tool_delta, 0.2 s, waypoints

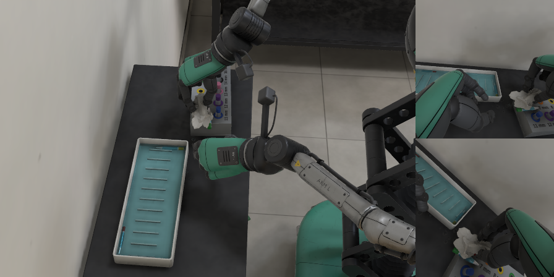R -24 882 871, -1 100 0, -100 -1 -6, 8, tips 12 29 125, 24 53 126, 8 52 128, -10 43 56, -22 41 51. L 8 872 749, -11 71 70, 99 0 17, 10, tips 15 -29 124, 15 -65 126, 6 -44 74, -10 -40 66, -22 -39 60. Base. Camera 960, 0 75 66, 100 0 0

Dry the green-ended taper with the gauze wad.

R508494496500500501492t505519495i498491497m498489494r500500500l500500500 L500500501500500500499t500500500i500500500m500500500r500500500l500500500 B501500500
